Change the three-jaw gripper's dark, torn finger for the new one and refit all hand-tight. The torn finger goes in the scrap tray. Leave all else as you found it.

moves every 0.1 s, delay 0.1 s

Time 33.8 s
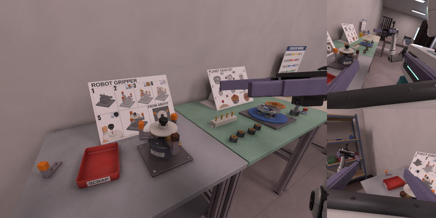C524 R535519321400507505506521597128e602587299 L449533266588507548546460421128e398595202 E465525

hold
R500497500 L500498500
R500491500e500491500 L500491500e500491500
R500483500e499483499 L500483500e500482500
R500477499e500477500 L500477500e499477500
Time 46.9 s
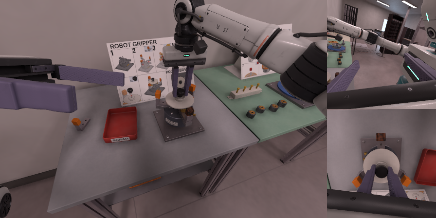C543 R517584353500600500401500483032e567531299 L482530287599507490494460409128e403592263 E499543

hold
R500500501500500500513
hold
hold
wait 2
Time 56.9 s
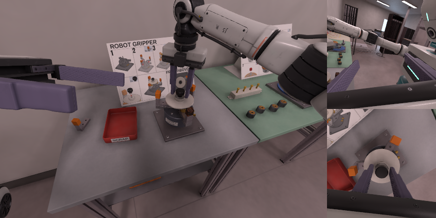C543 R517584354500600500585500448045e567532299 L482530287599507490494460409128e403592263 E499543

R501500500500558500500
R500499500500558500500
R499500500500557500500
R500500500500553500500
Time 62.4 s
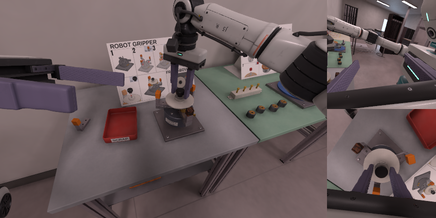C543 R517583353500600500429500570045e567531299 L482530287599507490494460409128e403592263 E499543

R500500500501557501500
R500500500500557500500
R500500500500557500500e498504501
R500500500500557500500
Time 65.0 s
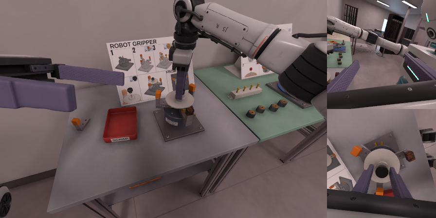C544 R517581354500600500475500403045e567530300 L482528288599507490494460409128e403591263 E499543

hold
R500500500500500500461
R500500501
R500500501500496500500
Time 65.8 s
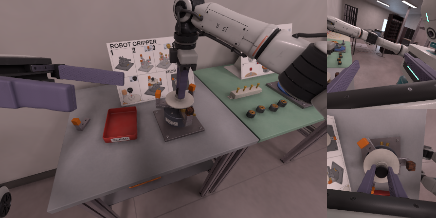C544 R517581354500600500521500402032e567530300 L482528288599507490494460409128e403591263 E499543

R500500501500443500500
R500500500500443500500
R500500500500442500500
R500500500500442500500
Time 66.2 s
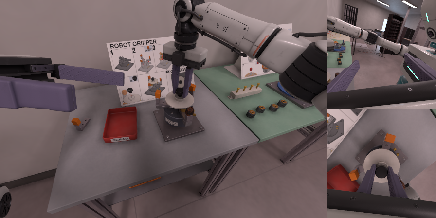C544 R517581354500600500588500452032e567530300 L482528288599507490494460409128e403591263 E499543

R500500500500443500500
R500500500500443500500
R500500500500443500500
R500500500500443500500
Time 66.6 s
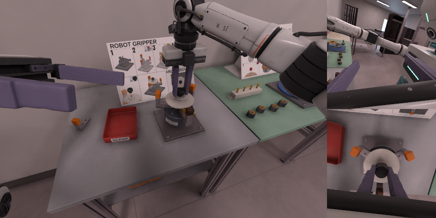C544 R517581354500600500593500536032e567530300 L482528288599507490494460409128e403591263 E499543

R500500500500442500500
R500500500500442500500
R500500500500443500500
R500500501500443500500
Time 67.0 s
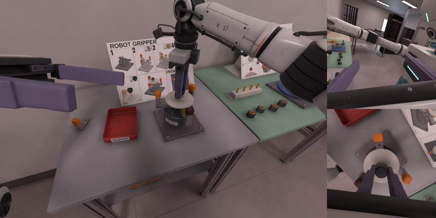C544 R517581354500600500533500594032e567529300 L482528288599507490494460409128e403591263 E499543

R500500501500443500500
R500500501500443500500
R500500501500442500500
R500500501500442500500
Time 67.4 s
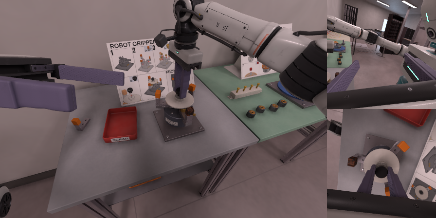C544 R517581354500600500450500587032e567529300 L482528288599507490494460409128e403591263 E499543

R500500501500443500500
R500500501500443500500
R500500501500443500500
R500500501500447500500
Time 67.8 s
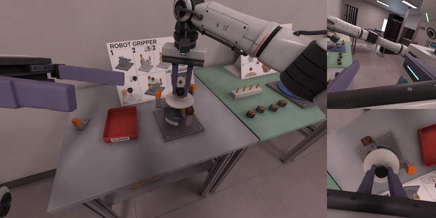C544 R517581354500600500402500518032e567529300 L482528288599507490494460409128e403591263 E499543

R500500501500466500500
hold
hold
hold
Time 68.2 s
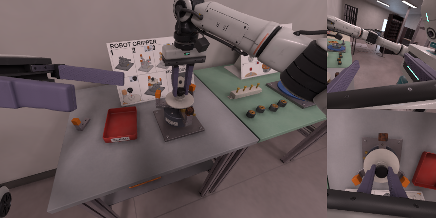C544 R517581354500600500403500478032e567529300 L482528288599507490494460409128e403591263 E499543

R500500501500500500513
hold
hold
hold
hold
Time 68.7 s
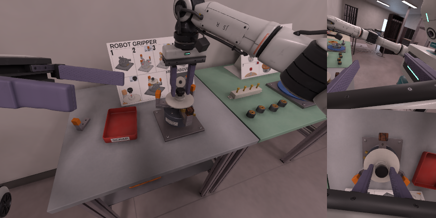C544 R517581354500600500403500477045e567529300 L482528288599507490494460409128e403591263 E499543

hold
R500500500500513500500
R500501500500536500500
R500501500500552500500
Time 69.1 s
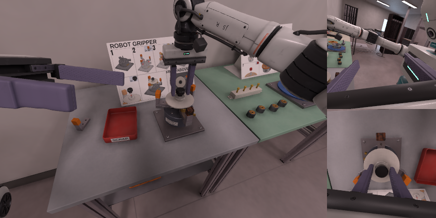C544 R517581354500600500400500492045e567529300 L482528288599507490494460409128e403591263 E499543

R500500500500557500500
R500500500500558500500
R500500500500557500500
R500500500500557500500
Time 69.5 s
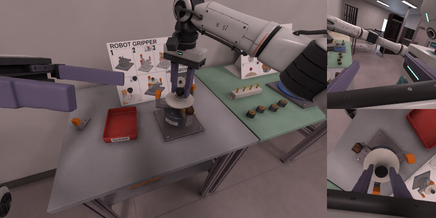C544 R517581354500600500429500570045e567529300 L482528288599507490494460409128e403591263 E499543

R500500500501557500500
R500500500501557500500
R500500500500558501500
R500500500500558501500
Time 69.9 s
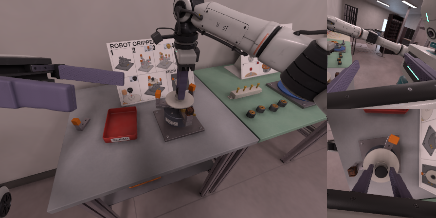C544 R517581354500600500507500600045e567529300 L482528288599507490494460409128e403591263 E499543

R500500500500557500500e500504500
R500500500500557500500
R500500500500557500500
R500500500500557500500
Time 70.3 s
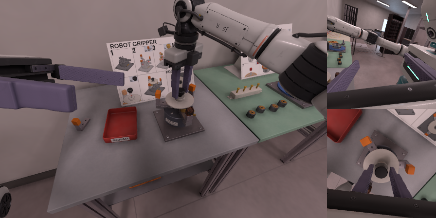C543 R517583354500600500581500559045e567531299 L482530287599507490494460409128e402592263 E499543

R500500500500557500500
R500500500500558500500
R500500499500558500500
R500500499500557500500
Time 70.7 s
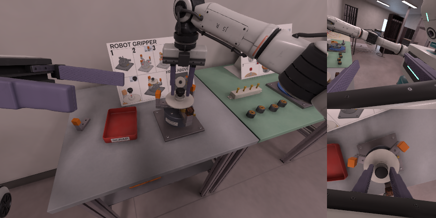C543 R517583354500600500597500476045e567531299 L482530287599507490494460409128e403592263 E499543

R500500500500557500500
R500500500500557500500
R500500500500557500500
R500500500500557500500
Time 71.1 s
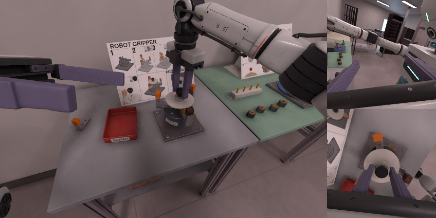C543 R517583353500600500545500411045e567532299 L482530287599507490494460409128e403592263 E499543

R500500500500557500500
R500500500500545500500
R500500500500522500500
hold
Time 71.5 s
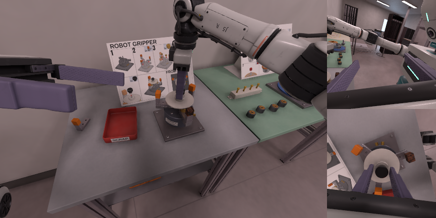C543 R517583354500600500475500403045e567532299 L482530287599507490494460409128e403592263 E499543

hold
R500500500500499500460
R500500500500500500460
R500500500500500500460
hold
R500500500500500500463
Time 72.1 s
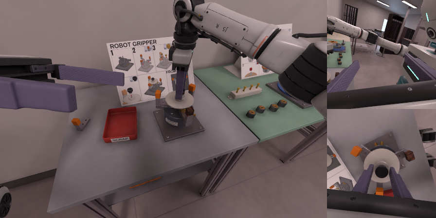C543 R517583354500600500474500403037e567532299 L482530287599507490494460409128e403592263 E499543

hold
R500500501500496500500
R500500501500476500500
R500500501500455500500
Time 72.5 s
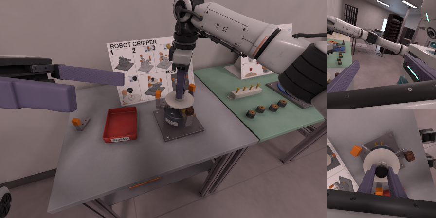C543 R517583353500600500477500403032e567532299 L482530287599507490494460409128e403592263 E499543

R500500500500445500500
R500500501500442500500
R500500501500442500500
R500500501500443500500
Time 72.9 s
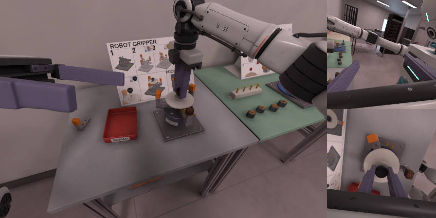C543 R517583353500600500550500413032e567531299 L482530287599507490494460409128e403592263 E499543

R500500501500443500500
R500500501500443500500
R500500501500443500500
R500500501500442500500
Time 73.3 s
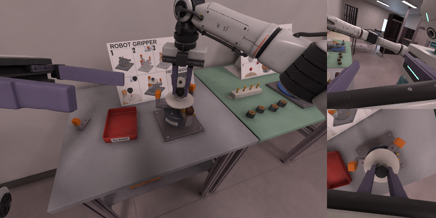C543 R517583353500600500598500481032e567531299 L482530287599507490494460409128e403592263 E499543

R500500501500442500500
R500500501500443500500
R500500501501443500500
R500500501501443500500
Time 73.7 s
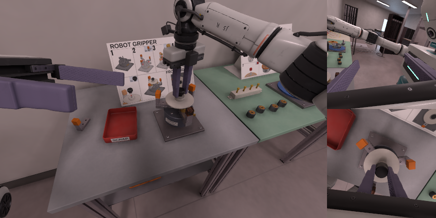C543 R517583353500600500584500554032e567531299 L482530287599507490494460409128e403592263 E499543

R500500501500443500500
R500500501501442500500
R500500501501442500500
R500500501500443500500
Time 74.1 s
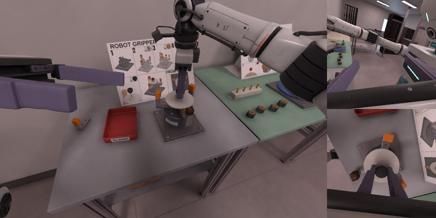C543 R517583353500600500503500600032e567531299 L482530287599507490494460409128e403592263 E499543

R500500501501443500500
R500500501501443500500
R500499501500443500500
R500499501500442500500
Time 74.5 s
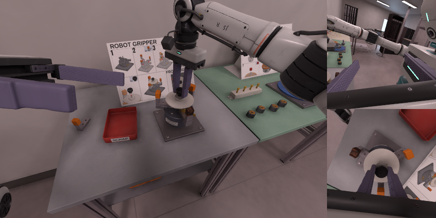C543 R517583353500600500434500575032e567530299 L482530287599507490494460409128e403592263 E499543

R500499500500442500500
R500499500501447500500
R500499500501467500500
R500500500500488500500
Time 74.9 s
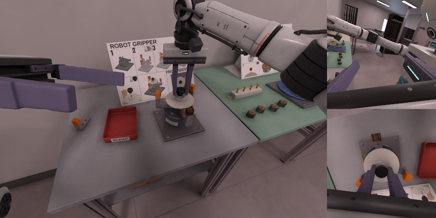C543 R517582354500600500401500489032e567530299 L482530287599507490494460409128e403592263 E499543

hold
hold
R503495500501503499500 L504503506499499503460
R507490498500508500500 L509508514498498507460
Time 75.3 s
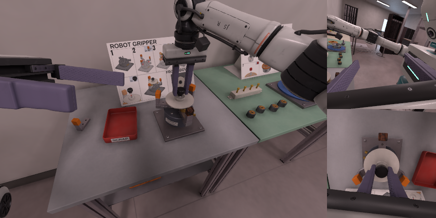C543 R517582354500600500402500479032e567530299 L482530287599507490494460409128e403592263 E499543

R517493495500519500500 L516514526498496513460
R528499492499531500500 L522519536497494517460
R537505490499540501500 L527524544496491521460
R540509488499545501500 L530528549496488524474e510465533
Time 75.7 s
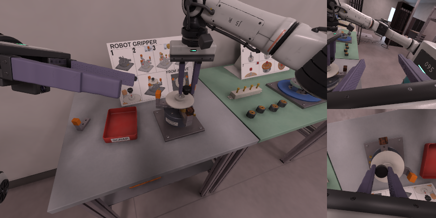C543 R524578354500600501400500506032e575528301 L488534300597524495506456410087e402583272 E499543

R541512487500547500500 L530530552497486524500e518465533
R541515488499547500500 L529531552497485523500e522466530
R540519488499547500500 L527532552498484523500e526467527
R538521489499547500500 L527533551500483522500e532469525
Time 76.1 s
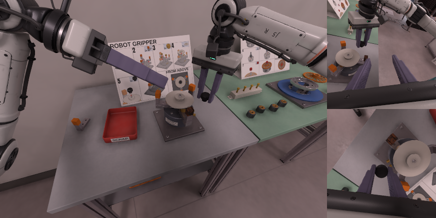C543 R542585346500600501428499569032e593534293 L501548319582556508537459417061e408569284 E499543

R535524490500547500500 L526534550501482521500e536473521
R533528490500548500500 L524536549502481521500e539477517
R529532491499548500500 L522540545504480520500
R525536493499547500500 L519543540505480518500
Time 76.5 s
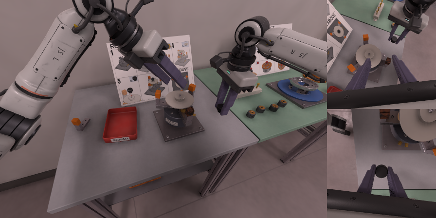C543 R558595342500600501491499600032e607539285 L512563341556579526567475430061e424556294 E499543

R519538495500545500500 L513541530506483515500
R513538496501543500500 L507537518506487511500
R507532497501535500500 L503529508504493506500
R504525499500526500500 L501520503501497502500
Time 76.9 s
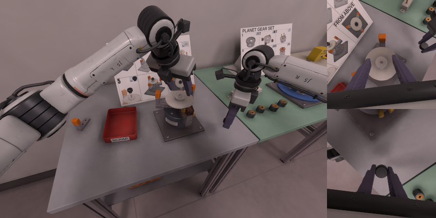C543 R566612339500600500556500583032e613546280 L518581354528586542586498448061e437554296 E499543

R501518500500515500500 L500510500
R500512500500506500500
R500505500 L500500500
L500500500
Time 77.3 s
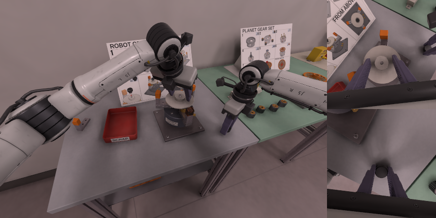C543 R567620339500600500575500566032e613550279 L518586355525587543587500451061e438556296 E499543

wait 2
R500502500500500500510 L500500500500500500460
R500502500500500500509 L500500500500500500460
L500500500500500500460
hold
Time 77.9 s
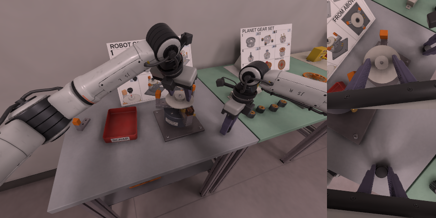C543 R567619341500600500575500566038e614549282 L518585357525586544587500451050e438555298 E499543

L500500500500500500461
hold
R500495500 L500496501
R500489500 L500490501
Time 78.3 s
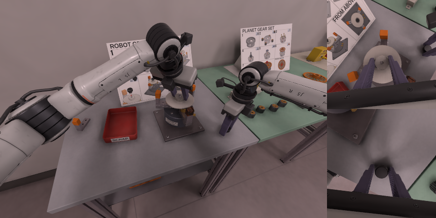C543 R567621339500600500576500565041e613550279 L518586355525586544587500450039e438556296 E499543

R500484500500502500500 L501483500
R499481500500506500500 L500479499
R497477501500514500500 L496477494
R492473501500525500500 L490474486
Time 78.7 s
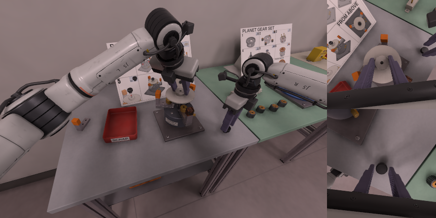C543 R567614339500600500580500560041e614548279 L518578355525586544587500450039e439552297 E499543

R486468501500535500500 L481480474500499500500
R480466501500541500500 L472495462e472510496
R475466502500544500500 L467510456500499500500e461515492
R471468503499545500500 L466522456499498500500e458513489
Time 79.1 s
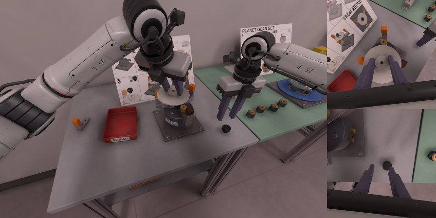C543 R560599340500600501599500510041e610543283 L509573342525586545587500451039e431552296 E499543

R469471503499545500500 L469531457e461517486
R467473503500545500500 L471537460498499501500
R466474504500546500500e475479513 L474542464
R464476504500546500500e473477512 L477546468499499501500
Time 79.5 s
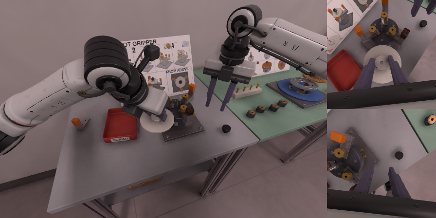C544 R546585342500600500584500446041e601536290 L495584325524586545589500454039e414558290 E499543

R463479504500545500500 L481550472
R462482504500545500500e467484511 L485552479499499500500
R463486504500543500500e469480507 L490547486499499500500
R466494503500538500500 L494538493500499500500
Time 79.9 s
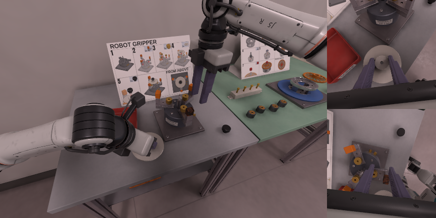C543 R530578343500600500531500405041e587529295 L488608314523586545589500455039e402572279 E499543

R475501502501530500500 L498527497500499500500
R486508501500521501500 L500517499
R494508501500512501500 L500508500
hold
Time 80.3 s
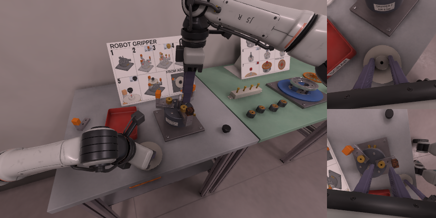C543 R521577346500600500491500400041e578524299 L487617314522586545590500456039e400576276 E499543

hold
R500500500
hold
R500500500500500500492 L500501500500500500510
L500501500500500500508
hold
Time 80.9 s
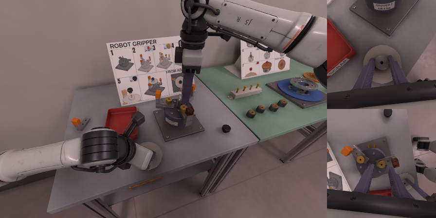C543 R520579343500600500489500401041e578526297 L487618312522586545590500455039e399577274 E499543

hold
L500500500
hold
R500502500 L500497500
R500506500 L500491500
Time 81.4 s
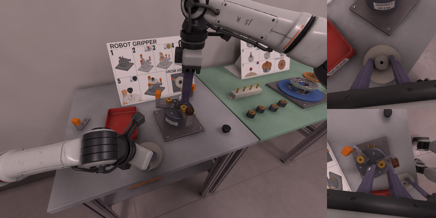C543 R520579343500600500489500401033e578526297 L487618312522586545590500455047e399578274 E499543

R500510500 L500483500
R500514501 L500475500
R500517501 L500469500
R500520500 L501466500
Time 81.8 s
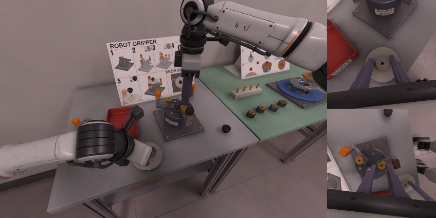C543 R520583344500600500489500401033e578528297 L487612312522586545590500455047e400575276 E499543

R500520500 L501471500
R500518500 L500482500
R500513500 L500492500
L500497500
